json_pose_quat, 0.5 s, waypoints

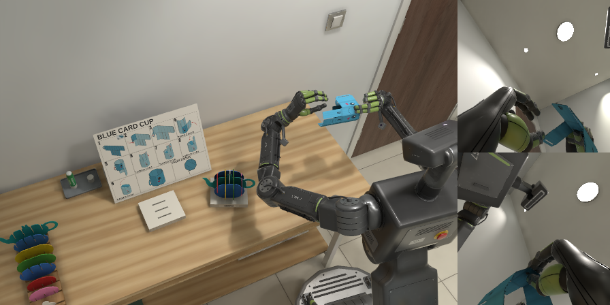R 463 -10 378, -7 99 13, -66 -14 74, 0, tips 15 43 124, 23 53 125, 7 53 125, -10 43 56, -22 42 51. L 523 98 386, -12 -98 12, -3 -12 -99, 24, tips 15 -27 124, 24 -66 125, 6 -66 126, -10 -40 66, -22 -39 60. Base. Camera -552 822 1643, 59 -20 -79, -28 -96 3
{"right": {"position": [0.463, -0.010, 0.378], "rotation": [0.245, -0.257, 0.609, 0.709], "gripper": 0.000, "thumb": [0.015, 0.043, 0.124], "index": [0.023, 0.053, 0.125], "middle": [0.007, 0.053, 0.125], "ring": [-0.010, 0.043, 0.056], "little": [-0.022, 0.042, 0.051]}, "left": {"position": [0.523, 0.098, 0.386], "rotation": [0.050, -0.036, -0.661, 0.748], "gripper": 0.024, "thumb": [0.015, -0.027, 0.124], "index": [0.024, -0.066, 0.125], "middle": [0.006, -0.066, 0.126], "ring": [-0.010, -0.040, 0.066], "little": [-0.022, -0.039, 0.060]}, "base": [0.000, 0.000, 0.000]}

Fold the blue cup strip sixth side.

{"right": {"position": [0.463, -0.011, 0.377], "rotation": [0.244, -0.257, 0.610, 0.709], "thumb": [0.017, 0.076, 0.105], "index": [0.019, 0.036, 0.117], "middle": [0.005, 0.035, 0.114], "ring": [-0.010, 0.042, 0.056], "little": [-0.021, 0.041, 0.051]}, "left": {"position": [0.494, 0.075, 0.386], "rotation": [0.050, -0.035, -0.661, 0.748], "index": [0.024, -0.067, 0.125], "middle": [0.006, -0.066, 0.125], "little": [-0.021, -0.039, 0.060]}}
